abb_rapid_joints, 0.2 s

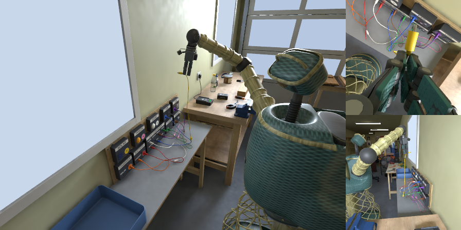R joints 142 62 75 101 -65 -108 37, 614 -395 577, 16 1 -99, 7 -100 0, 5. Torso joints 622. Base. Camera 325 843 942, 27 -84 -48, -96 -29 -2
MoveAbsJ [142.3,62.1,74.9,101.5,-65.1,-108.1,37.0], vmax, fine, tool0;
g_MoveTo 4.8;
Set_torso [622.1];
Set_base [0.0,0.0,0.0];

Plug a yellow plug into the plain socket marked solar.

MoveAbsJ [144.8,56.1,72.4,98.8,-62.4,-106.0,42.3], vmax, fine, tool0;
g_MoveTo 0.0;
